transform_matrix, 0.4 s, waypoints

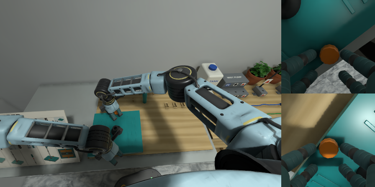R 472 44 87, 0 0 -100, -89 -46 0, 34, tips 19 -25 131, 19 25 131, -19 25 131, -19 -25 131. L 270 80 87, 0 0 -100, -78 -62 0, 34, tips 19 25 131, 19 -25 131, -19 -24 131, -19 25 131. Base. Camera 127 -19 685, 59 -16 -79, -26 -97 0
right matrix: 0.459 -0.889 0.001 0.472 -0.889 -0.459 -0.001 0.044 0.001 0.000 -1.000 0.087; gripper: 0.034; thumb: 0.019 -0.025 0.131; index: 0.019 0.025 0.131; middle: -0.019 0.025 0.131; ring: -0.019 -0.025 0.131
left matrix: 0.623 -0.782 -0.002 0.270 -0.782 -0.623 0.001 0.080 -0.002 0.001 -1.000 0.087; gripper: 0.034; thumb: 0.019 0.025 0.131; index: 0.019 -0.025 0.131; middle: -0.019 -0.024 0.131; ring: -0.019 0.025 0.131
base: 0.000 0.000 0.000

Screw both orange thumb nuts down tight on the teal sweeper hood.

right matrix: 0.997 -0.078 0.001 0.462 -0.078 -0.997 0.000 0.029 0.001 0.000 -1.000 0.087; gripper: 0.033
left matrix: 0.994 0.112 0.001 0.263 0.112 -0.994 0.002 0.063 0.001 -0.002 -1.000 0.086; middle: -0.019 -0.024 0.130; ring: -0.019 0.024 0.131
